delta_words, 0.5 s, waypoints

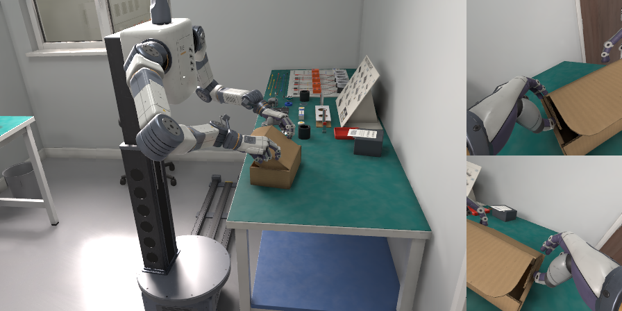R 88 642 1270, 41 87 28, 91 -37 -20, 48, tips 15 17 125, 24 79 126, 7 79 125, -10 41 61, -22 40 55. L 162 659 1482, 16 85 -50, -83 39 40, 52, tips 16 -13 124, 24 -81 125, 6 -80 125, -10 -41 66, -22 -39 60. Base. Camera 764, -2 44 90, 100 6 0

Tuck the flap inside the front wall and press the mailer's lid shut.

R left 23 up 55 away 14 tipnear 8 cw 6 tipleft 15 open 4t500497500i500501500m500501500r500500503l500500503 L down 1 tipaway 0 close 16t501497500i499505500m500500500r500500500l501500499 B500500500
